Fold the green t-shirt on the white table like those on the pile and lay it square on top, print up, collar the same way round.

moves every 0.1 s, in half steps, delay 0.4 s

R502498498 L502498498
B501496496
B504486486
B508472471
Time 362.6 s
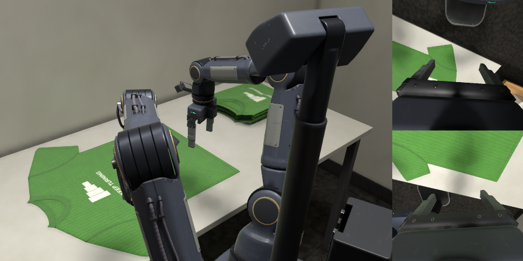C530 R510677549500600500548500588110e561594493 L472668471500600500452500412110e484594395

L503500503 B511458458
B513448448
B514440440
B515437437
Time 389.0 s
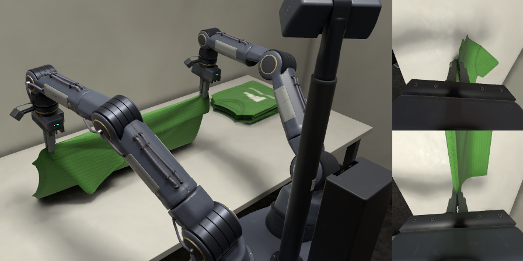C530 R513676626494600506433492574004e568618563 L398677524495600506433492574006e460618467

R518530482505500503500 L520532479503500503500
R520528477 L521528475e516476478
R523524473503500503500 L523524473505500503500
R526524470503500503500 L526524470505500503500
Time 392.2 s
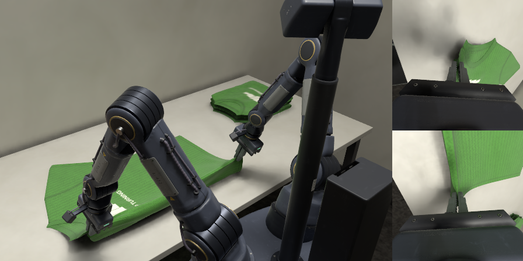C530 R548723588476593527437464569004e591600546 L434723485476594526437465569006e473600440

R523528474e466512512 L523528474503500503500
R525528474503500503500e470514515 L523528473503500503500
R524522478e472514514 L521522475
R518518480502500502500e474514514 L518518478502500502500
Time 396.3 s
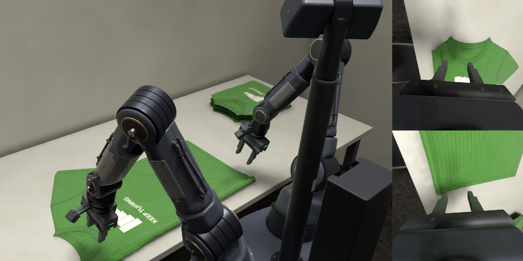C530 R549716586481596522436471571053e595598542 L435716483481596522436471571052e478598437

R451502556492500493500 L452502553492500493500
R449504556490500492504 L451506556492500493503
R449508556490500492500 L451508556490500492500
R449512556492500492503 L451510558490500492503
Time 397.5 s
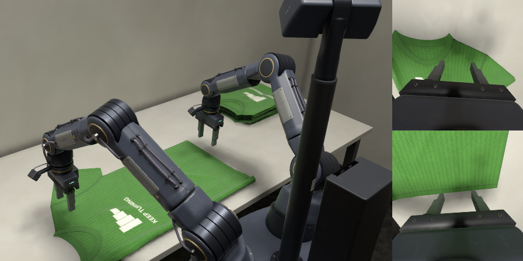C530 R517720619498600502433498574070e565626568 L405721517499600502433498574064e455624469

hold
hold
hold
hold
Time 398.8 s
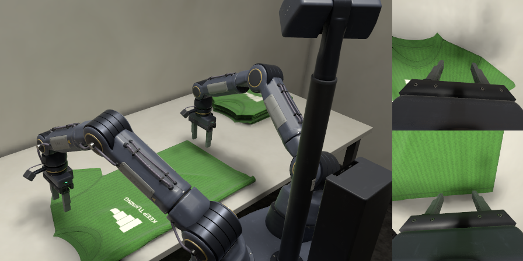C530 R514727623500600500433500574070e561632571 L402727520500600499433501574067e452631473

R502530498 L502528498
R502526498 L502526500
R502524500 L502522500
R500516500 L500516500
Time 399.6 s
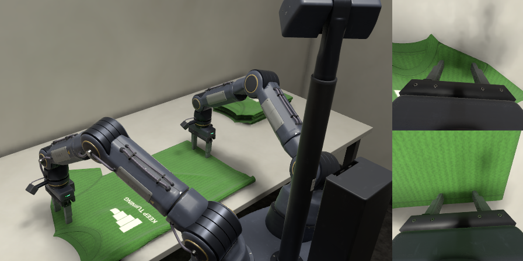C530 R514739623500600500433500574070e559638573 L401738520500600499433501574067e450637475

hold
R503504495500500500494 L503506495500500500495
R505504493500500500490 L505506493500500500490
R505504493 L507506492
R507504492500500500490 L507506492500500500490
R507504492500500500492 L508506492
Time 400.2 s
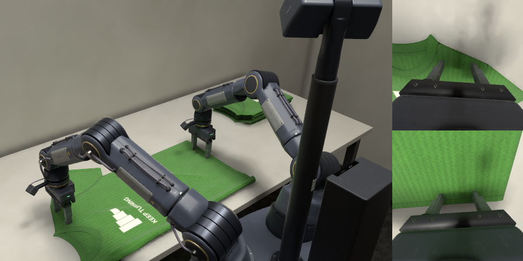C530 R514739623500600500433500574070e559638573 L401738520500600500433500574067e450637475

R507504492500500500490 L507506492500500500490
R507504492 L507506492
R507504492500500500493 L507506492500500500494
R507504492 L506506490
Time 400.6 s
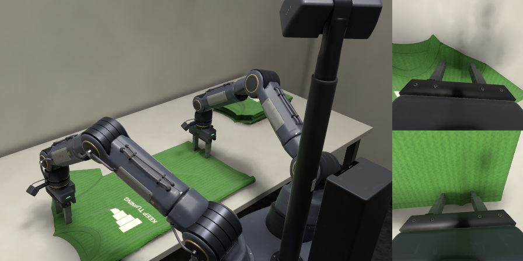C530 R515739622500600500433500574051e559637573 L402739519500600500433500574051e450636475

R507504492500500500494 L506506490498500498495
R506504490 L506506490
R507504492500500500495 L507506492500500500495
R507504492 L508506490
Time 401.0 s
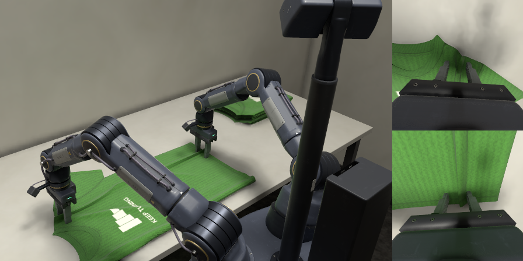C530 R515739621500600500433500574043e560636573 L403738519500600501433499574041e450635474

R507504492500500500495 L507506492500500500494
R507504492 L507506492
R507504492498500498494 L507506492498500500495
R507504492 L508506490
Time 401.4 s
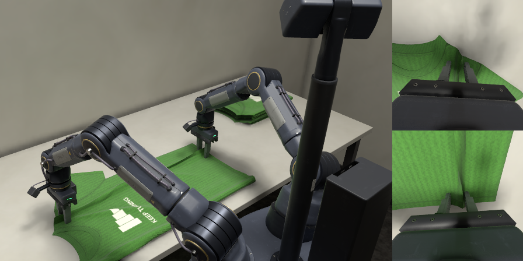C530 R516739620500600500433499574032e561635572 L404738518500600501433499574031e451634473

R507504492500500500495 L507506492500500498495
R508504490 L508506490500500498500
R507504492500500500494 L507506492500500500494
R507504492 L508506492
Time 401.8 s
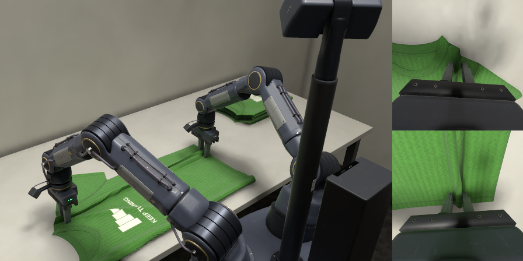C530 R517739619500600500433500574021e561635572 L404738517499600500433500574021e451633473

R507504492500500500497 L507506492500500500497
R508504492 L508506490
R507504492 L508506490498500498500
R507504492
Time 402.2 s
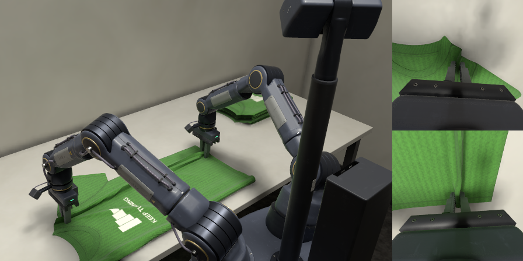C530 R518739618499600500433500574008e562633572 L405738516499600500433499574007e451633472

R508504492 L507506492
R507504492 L507506492
hold
hold
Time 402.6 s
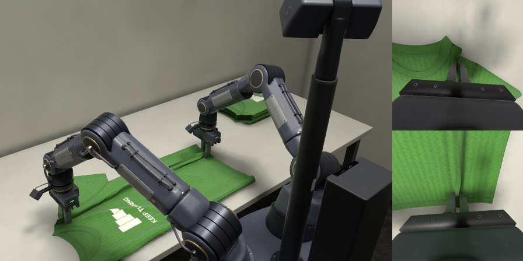C530 R518739617499600500433499574008e562632571 L406738515500600500433500574007e451632472

R503504497498500498495
hold
hold
hold
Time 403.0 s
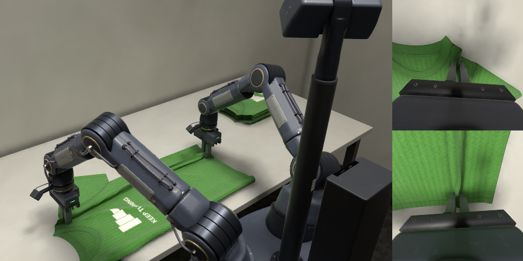C530 R519739617499600501433499574008e563632571 L406738515500600500433500574007e451632472

hold
hold
hold
R505498495 L507500492
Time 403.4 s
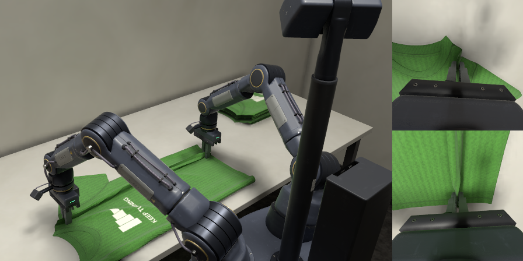C530 R519739617500600500433500574005e563632571 L406738515500600500433500574007e451632472

R508490492 L508492490
R510480490 L510480488
R512468489e503474485 L510470488500500500495e513476495
R515460486e508468482 L513460485
R517456482 L517456482
R520454479 L518454478
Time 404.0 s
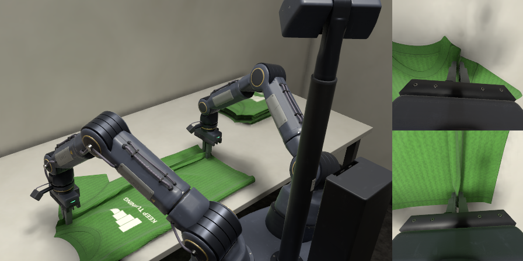C530 R520736615500600500433500574005e564630571 L407736513500600500433500574006e452630471

R520452479 L520454477
R520456477 L522456477
R522458477 L522458477
R523458474 L521458475
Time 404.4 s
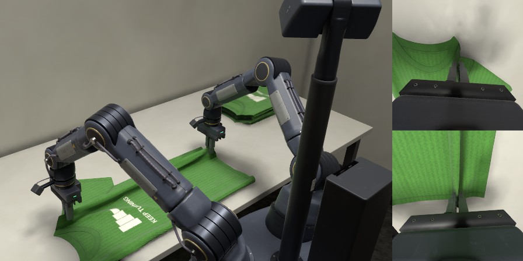C530 R523729612500600500433500574005e567623567 L410729510500600500433500574005e456622467

R525460474 L523458473
R525460472 L525458472
R525458472 L525458472
R524458470 L525460472
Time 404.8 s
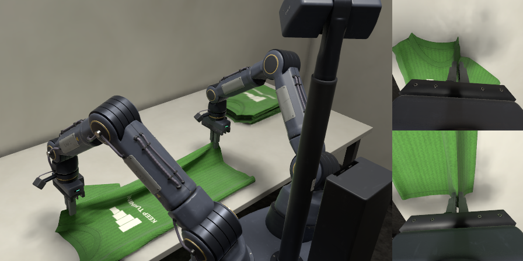C530 R527720608500600500433500574005e572615562 L414720506500600500433500574005e460615462

R527460472 L524460470
R527462472 L526462470
R525462472 L526462470
R524462470 L527462472
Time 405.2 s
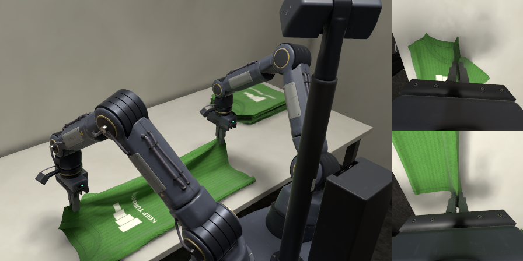C530 R533711602500600500433500574005e578609556 L420711500500600500433500574005e465608455

R526460470 L525460472
R526460470 L525460472
R525462472 L526462470
R527462472 L526462470
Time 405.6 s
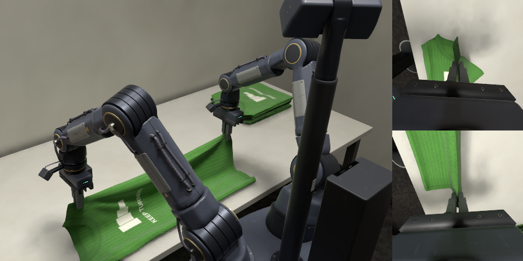C530 R537704597500600500433500574005e584603551 L424704495500600500433500574005e471603448

R526462470 L526464470
R526464470 L527464472
R526464470 L527464472
R527464472 L526464470
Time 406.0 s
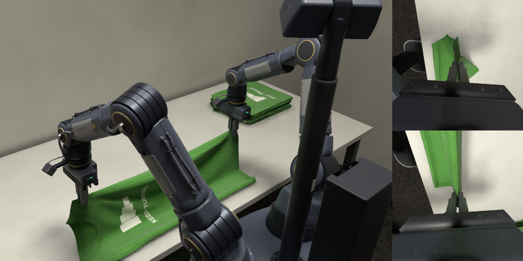C530 R542696591500600500433500574005e592599544 L429696489500600500433500574005e477598441

R528464469 L526464470
R528466467 L528464469
R528466467 L528466469
R528466469 L528468467
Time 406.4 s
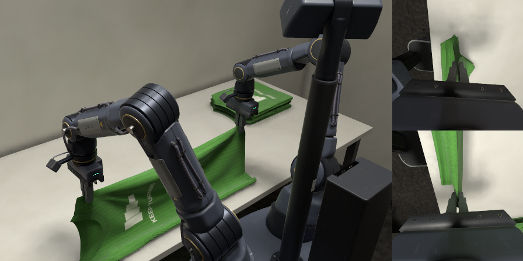C530 R548689586500600500433500574005e599596537 L434689483500600500433500574005e483595433

R530468469 L528468467
R527472472 L525472472
R521476475 L522476477
R514482481 L517482482
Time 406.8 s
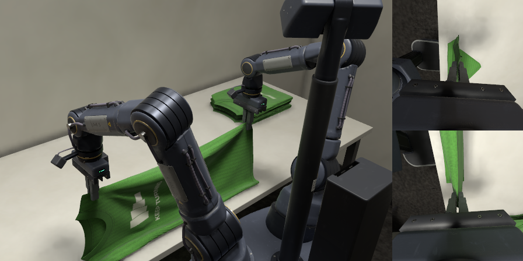C530 R554681579500600500433500574005e606594530 L441682476500600500433500574005e490594424

R512488487 L513488485
R507494492 L507492492
hold
hold
